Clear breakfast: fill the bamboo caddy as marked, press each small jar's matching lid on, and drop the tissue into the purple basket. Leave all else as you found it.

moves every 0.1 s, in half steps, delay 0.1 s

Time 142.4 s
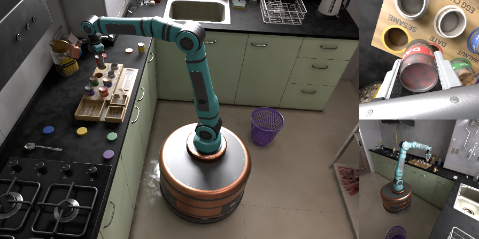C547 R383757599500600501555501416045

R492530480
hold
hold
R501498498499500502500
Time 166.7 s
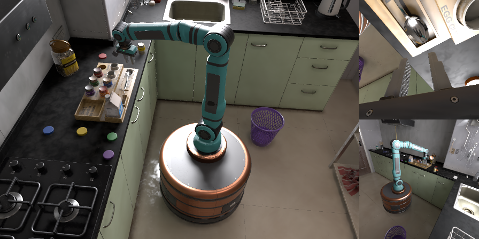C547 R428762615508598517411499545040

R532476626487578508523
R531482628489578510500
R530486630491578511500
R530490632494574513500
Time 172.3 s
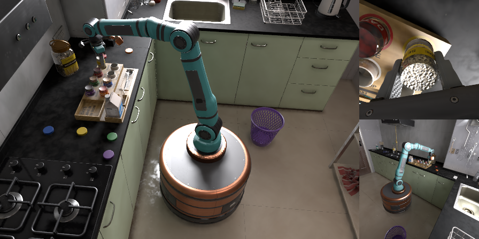C547 R382767615501600500447500585046

R501530498
R502524497
hold
R501504498502500501516
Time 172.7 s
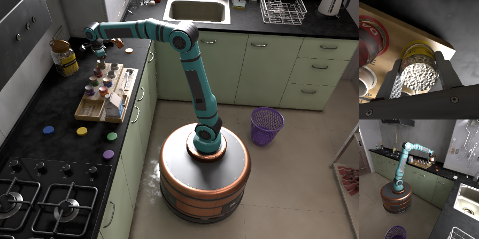C547 R382772615501600500447500585046

R501500498
hold
R501498498500500500500
hold
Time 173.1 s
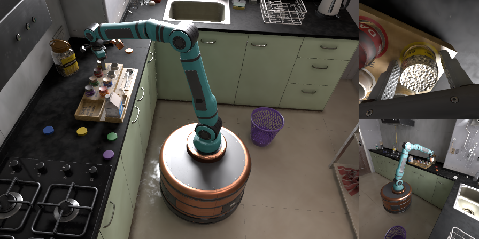C547 R382773615500600500447500585062

hold
R501474498
R501446498
R499406497498500503500
R492376497497500505540
R482358498495500508540
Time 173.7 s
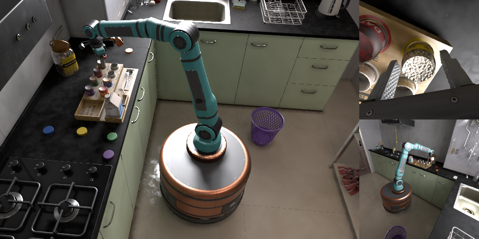C547 R382766615500600500447500585062

R468352501493500510540
R448356502491500513523
R430364504490500515500
R407378506489500517500
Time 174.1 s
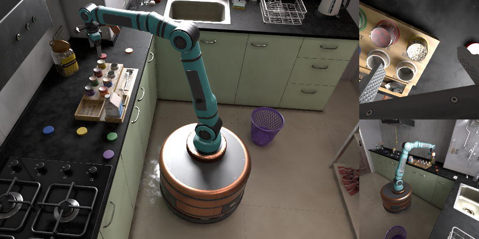C547 R377743615495600497447500585110

R389396509489500517500
R372416509492500516500
R361436512492500516500
R361456512493500514500
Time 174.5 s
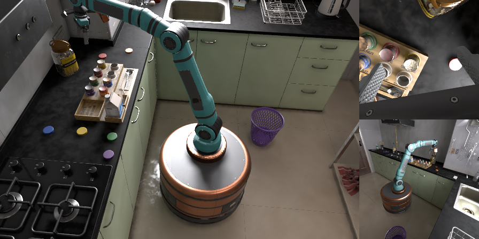C547 R360724617486599491447500585110

R368472512492500512500
R395484507495500508500
R423492504496500507500
R458496501
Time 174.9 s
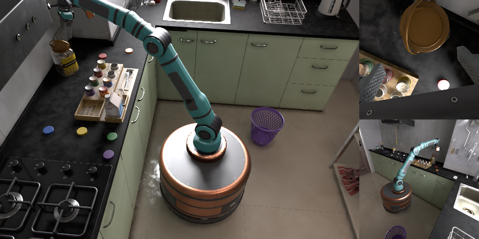C547 R338718619480597487447500585110

hold
R496498499
hold
hold
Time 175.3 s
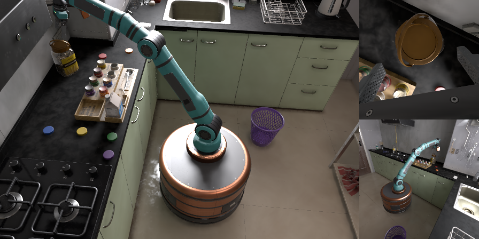C547 R333718619478597486447500585110

hold
R497516493
R492536490
R485562486
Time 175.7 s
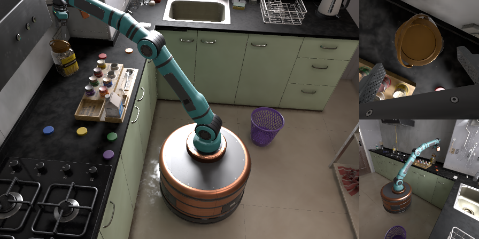C547 R333719619478597486447500585110

R484578485
R482584483
R484582485
R487564487
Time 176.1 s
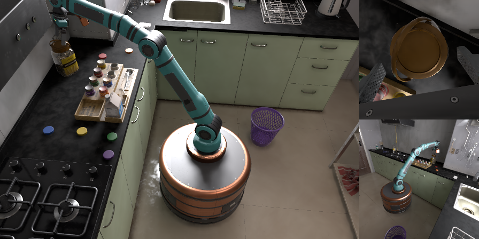C547 R330731617478597486447500585110

R492546490
R496524492
hold
hold
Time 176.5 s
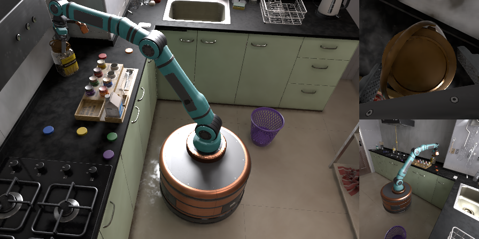C547 R328740616478597486447500585110

R501498498500498500478
hold
hold
hold
